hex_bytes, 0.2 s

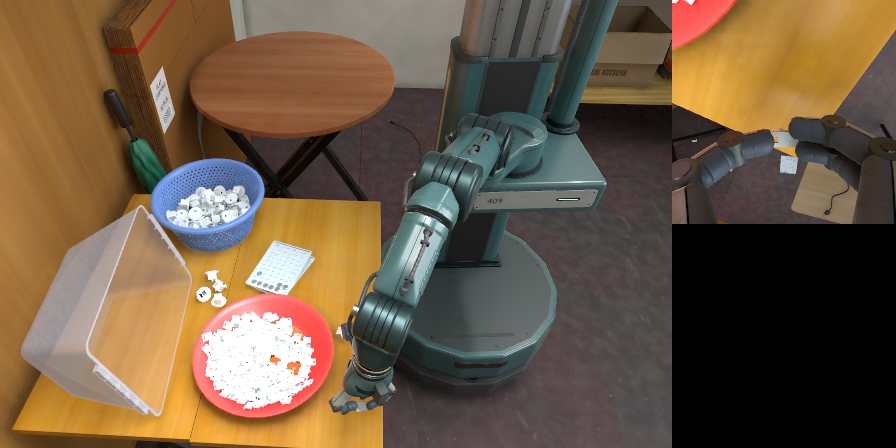R 34 779 373, -11 99 -2, 90 11 42, 10, tips 0 -13 108, 10 9 108, -10 13 110. Camera 826, 0 70 71, 100 1 0

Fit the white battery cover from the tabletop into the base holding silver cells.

98790C79A8A9A8F62AFFF800800800800800800800800800
